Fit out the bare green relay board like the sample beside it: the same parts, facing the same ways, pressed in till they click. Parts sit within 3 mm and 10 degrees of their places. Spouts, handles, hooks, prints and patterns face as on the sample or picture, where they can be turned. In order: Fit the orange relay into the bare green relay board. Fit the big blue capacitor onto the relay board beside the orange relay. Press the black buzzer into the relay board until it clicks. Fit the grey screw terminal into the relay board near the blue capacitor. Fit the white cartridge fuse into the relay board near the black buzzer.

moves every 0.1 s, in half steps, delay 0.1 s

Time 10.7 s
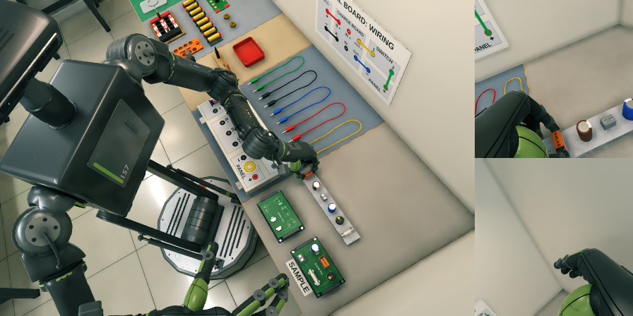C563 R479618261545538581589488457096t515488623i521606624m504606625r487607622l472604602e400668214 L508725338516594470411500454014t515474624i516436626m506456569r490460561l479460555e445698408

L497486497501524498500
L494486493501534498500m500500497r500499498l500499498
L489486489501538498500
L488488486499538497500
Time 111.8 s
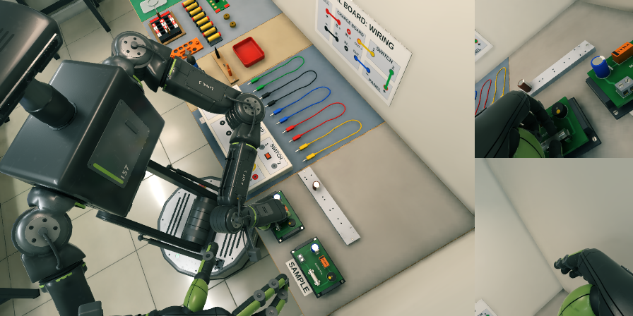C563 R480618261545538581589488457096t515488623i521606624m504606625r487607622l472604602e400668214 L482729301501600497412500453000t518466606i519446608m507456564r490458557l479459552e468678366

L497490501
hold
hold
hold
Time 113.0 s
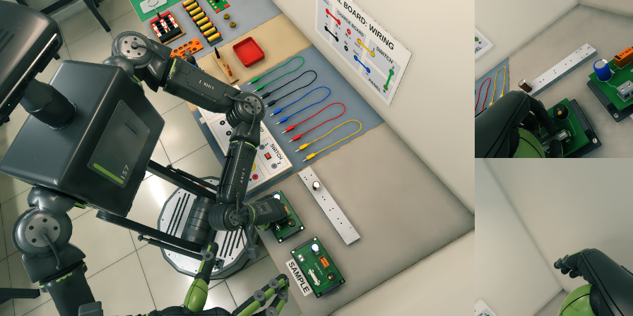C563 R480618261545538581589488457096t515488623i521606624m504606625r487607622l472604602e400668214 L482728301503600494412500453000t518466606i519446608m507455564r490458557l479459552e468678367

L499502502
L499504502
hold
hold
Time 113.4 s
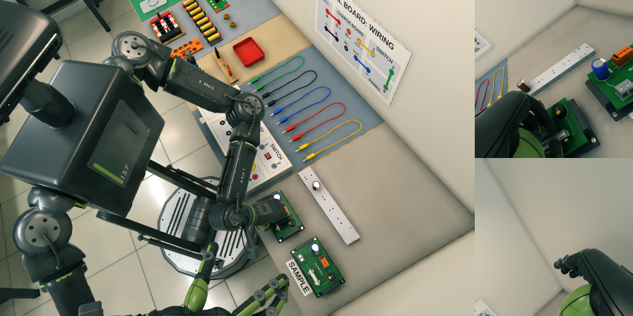C563 R480618261545538581589488457096t515488623i521606624m504606625r487607622l472604602e400668214 L483729301504600493411500454000t518465606i519446607m507455564r490458557l479459552e468678367

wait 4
L500504506
L499506508
L499504508500500500500i500503498
L500504506
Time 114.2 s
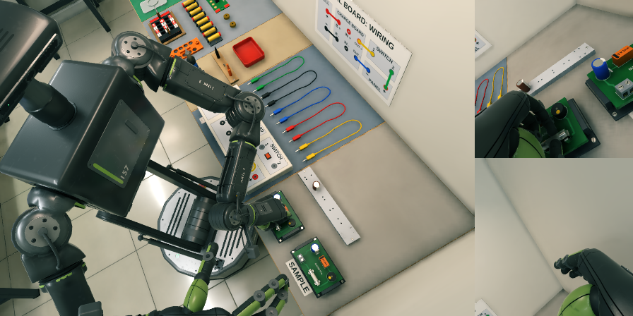C563 R479618261545538581589488457096t515488623i521606624m504606625r487607622l472604602e400668214 L482729301504600493411500454000t519465606i520446607m507455564r490458557l479459552e468678368

L500504506500500500500
hold
hold
L500504506500500500500
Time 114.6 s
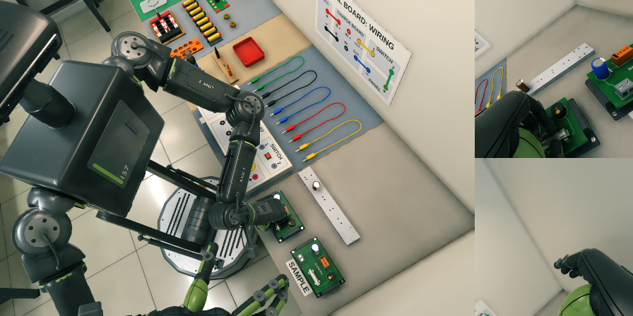C563 R479618261545538581589488457096t515488623i521606624m504606625r487607622l472604602e400668214 L482729301504600493411500454000t519465606i519446607m507455564r490458557l479459552e468678368

L498504506
hold
L498504506500500500500
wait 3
L498498506
L498494506
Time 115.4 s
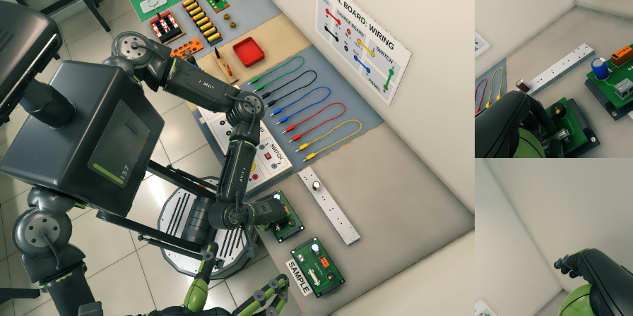C563 R480618261545538581589488457096t515488623i521606624m504606625r487607622l472604602e401668214 L482729301504600492411500454000t519465605i519445607m507455564r490458557l479459552e468679368

hold
hold
hold
L500498506t499491496i502509495m500500501r500500501l500500501
L501502507t501482490i504517489
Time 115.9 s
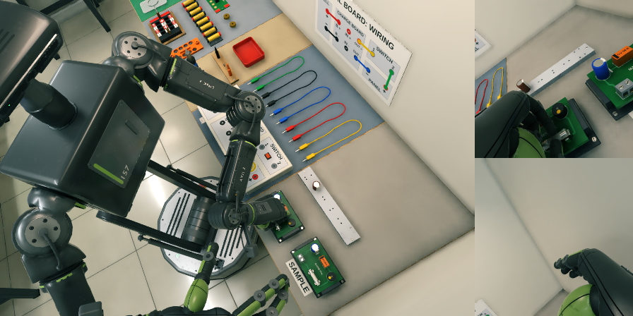C563 R480618261545538581589488457096t515488623i521606624m504606625r487607622l472604602e400668214 L482729301504600492411500454000t519465606i519445607m507455564r490458557l479459552e468678368

L501506507t502475483i505522482
L500512506m500500499r500499499l500500499
L500518506t502474483i505523482m500500498r500499498
L502522505l500499498e498502499
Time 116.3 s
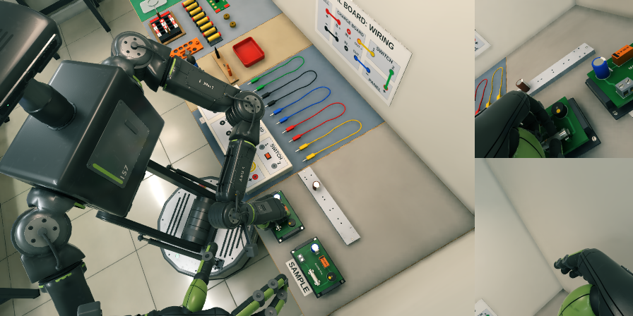C563 R479618261545538581589487457096t515488623i521606624m504606625r487607622l472604602e400668214 L482730301504600492411500455000t519464605i519446607m507455565r490458558l478459552e468679369

L502522505t502476485
L502520505
hold
hold
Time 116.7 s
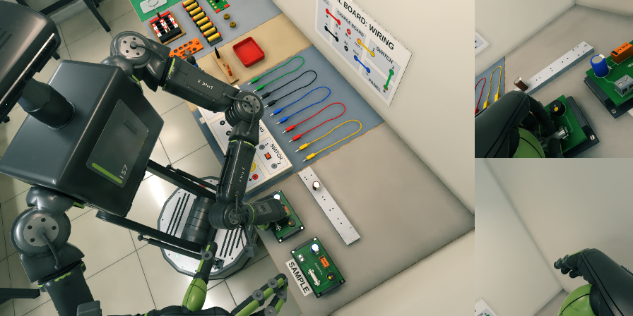C563 R479618261545538581589487457096t515488623i521606624m504606625r487607622l472604602e401668214 L482731301505600492411500455000t518464604i519447607m507456563r490457556l478458551e468679368

L501514507
L501508507
L501504507
L501500507
L500498506
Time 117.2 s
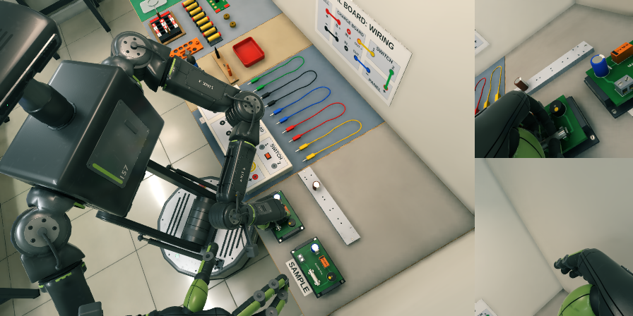C563 R480618261545538581589488457096t515488623i521606624m504606625r487607622l472604602e401668214 L482731301504600492411500455000t518464605i519447607m507456563r490457556l478458551e468679368

L500496506t503475484m500499499
hold
hold
L500502506t502480487i504518486
L501506507t500493496i501507496
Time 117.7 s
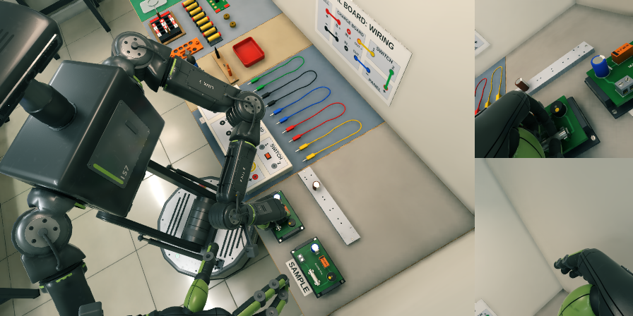C563 R480618261545538581589488457096t515488623i521606624m504606625r487607622l472604602e401668214 L482730301504600492411500455000t518464606i519447608m507455562r490457556l478458551e468679368

Lt500501500i500499500
Lt500503500i500497500
L500502506t500505501i500495500
L500494506t499508502i499490500m500501505r500501502l501502504
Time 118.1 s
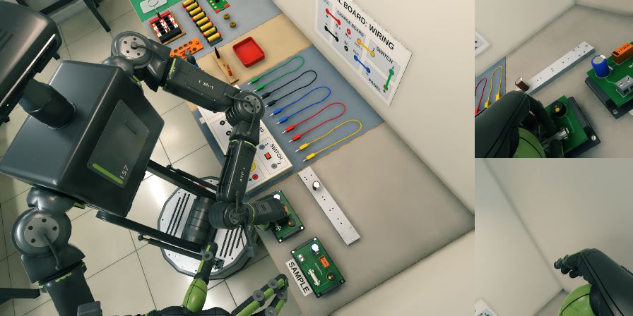C563 R479618261545538581589487457096t515488623i521606624m504606625r487607622l472604602e401668214 L482730301504600492411500454002t519467606i519445608m507455562r490457556l478458551e468679369

L500484506t498507501i498489500m500501506r500502506l500501503
L500474506t499501500i498489501m500500506r500501504l501502506
L500466506t500497499i498492501m500500506l500501503
L498458506i499499500m500501505r500500502l500500503e512482498
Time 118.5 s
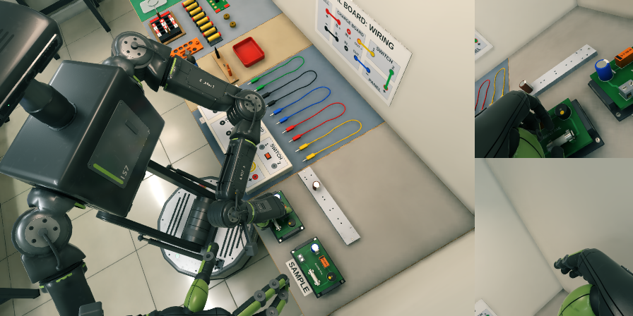C563 R480618261545538581589488457096t515488623i521606624m504606625r487607622l472604602e401668214 L482727302504600493411500454013t517473607i517434608m507455569r490459561l478460556e469678369

L494454504496500498500t500498500i500503500m500501504l500500502e514478502
L491454505491500496500t500499500i501504500r500500502e520470504
L484452508487500495500m500500502r500500502e526462511
L478450510482500490500i500502500r500500502l501500501e528456512
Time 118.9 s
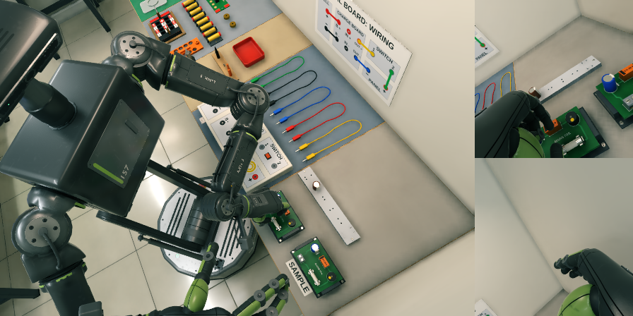C563 R480618261545538581589488457096t515488623i521606624m504606625r487607622l472604602e400668214 L481717303506599488411500454009t518470607i518436608m507456573r490459563l478460558e472673370

L471454512480500490500r500500502e526456511
L466458514480500491500e522456509
L464464513478500491500r500501501l500500501e517460505
L468472510480500490500r500501501e514466502
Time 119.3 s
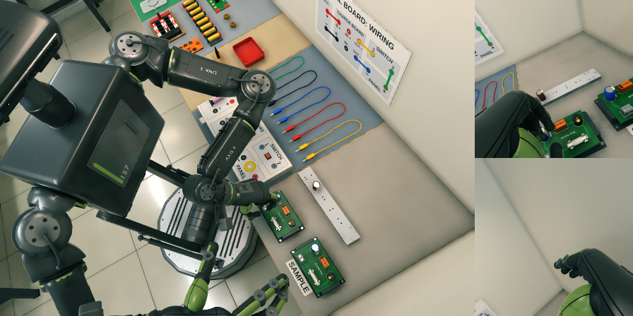C563 R480618261545538581589488457096t515488623i521606624m504606625r487607622l472604602e400668214 L475707304514595473411500454008t518469606i518437608m507456575r490459565l479460559e478664372

L475482509484500491500e509478499
L480488507487500495500e504488500
L489494506e504494502
L496496505498500499500
